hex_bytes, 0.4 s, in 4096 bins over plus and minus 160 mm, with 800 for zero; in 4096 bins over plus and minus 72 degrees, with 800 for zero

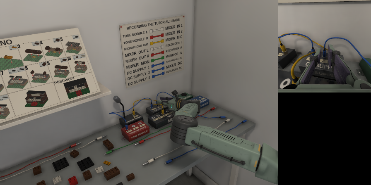R 93 621 1139, -66 20 73, 74 -1 67, 20. Base. Camera 706, -3 43 90, 100 8 0

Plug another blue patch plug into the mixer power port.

ACE87249D8107BB7D7D5F800800800
